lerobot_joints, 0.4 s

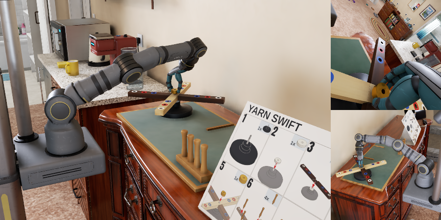R joints 14 59 48 39 -3 96 -95, 547 118 115, -1 0 -100, -38 92 0, 27, tips 13 18 104, 18 58 105, 3 58 105. Torso joints 591. Base. Camera -118 -1275 565, 38 86 -33, 91 -41 -2
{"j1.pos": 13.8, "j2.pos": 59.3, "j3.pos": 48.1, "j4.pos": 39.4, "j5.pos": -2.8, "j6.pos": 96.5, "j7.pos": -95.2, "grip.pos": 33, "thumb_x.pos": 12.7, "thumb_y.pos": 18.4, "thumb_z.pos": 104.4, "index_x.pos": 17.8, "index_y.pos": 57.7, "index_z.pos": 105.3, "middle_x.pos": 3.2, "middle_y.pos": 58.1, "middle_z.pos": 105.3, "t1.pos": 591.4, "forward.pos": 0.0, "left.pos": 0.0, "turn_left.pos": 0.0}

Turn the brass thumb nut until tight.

{"j1.pos": 25.4, "j2.pos": 46.1, "j3.pos": 48.1, "j4.pos": 64.8, "j5.pos": 4.0, "j6.pos": 72.4, "j7.pos": -79.3, "grip.pos": 14, "thumb_x.pos": 13.7, "thumb_y.pos": 30.1, "thumb_z.pos": 102.4, "index_x.pos": 17.6, "index_y.pos": 48.7, "index_z.pos": 103.5, "middle_x.pos": 3.2, "middle_y.pos": 53.1, "middle_z.pos": 104.3, "t1.pos": 591.4, "forward.pos": 0.0, "left.pos": 0.0, "turn_left.pos": 0.0}
